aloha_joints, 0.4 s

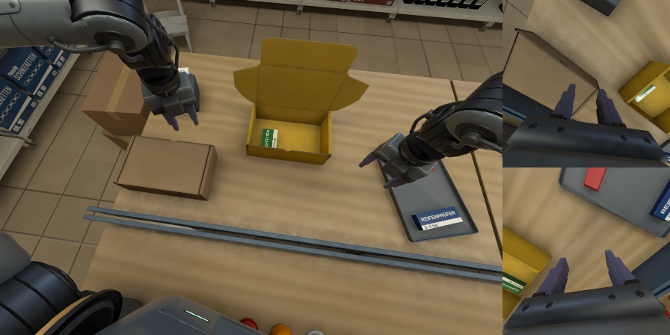R joints 119 39 -120 105 -74 19 0, 491 -233 979, 0 1 -100, -47 -88 -1, 69. L joints 135 49 -125 117 -78 26 11, 430 279 1040, -1 -1 -100, 64 -77 0, 40. Torso joints 359. Base. Camera 213 19 1466, 34 12 -93, 34 -94 0
[2.358, 0.854, -2.190, 2.042, -1.354, 0.453, 0.200, 0.43, 2.076, 0.683, -2.086, 1.824, -1.291, 0.325, 0.008, 0.73, 0.359, 0.000, 0.000, 0.000]

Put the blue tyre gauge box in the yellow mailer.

[2.359, 0.853, -2.190, 2.041, -1.356, 0.455, 0.200, 0.43, 2.148, 0.893, -2.179, 1.826, -1.347, 0.298, 0.001, 0.73, 0.358, 0.000, 0.000, 0.000]
